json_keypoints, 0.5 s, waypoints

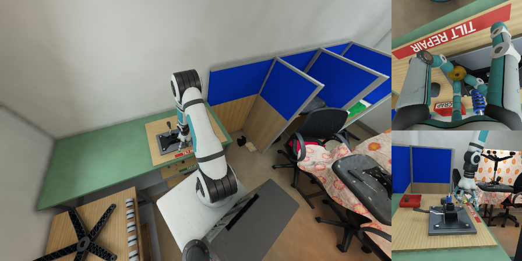R 498 -152 897, 6 -9 -99, 100 0 6, 31, tips 0 -24 132, 94 -31 143, 14 19 132, -13 19 132, -94 -30 142. Base. Camera 2 140 1813, 47 -37 -80, -61 -79 0
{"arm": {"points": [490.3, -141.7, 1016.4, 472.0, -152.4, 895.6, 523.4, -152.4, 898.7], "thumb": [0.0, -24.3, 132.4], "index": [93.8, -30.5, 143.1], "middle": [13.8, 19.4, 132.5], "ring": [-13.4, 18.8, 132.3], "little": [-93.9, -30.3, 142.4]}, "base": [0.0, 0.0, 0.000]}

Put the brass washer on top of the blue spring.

{"arm": {"points": [496.3, -148.2, 1109.9, 494.1, -152.4, 988.6, 530.7, -152.5, 993.5], "thumb": [0.0, -21.6, 131.0], "index": [93.8, -30.4, 143.2], "middle": [11.6, 16.9, 130.8], "ring": [-12.2, 16.5, 131.3], "little": [-94.9, -30.5, 142.2]}, "base": [-0.2, 0.0, 0.000]}
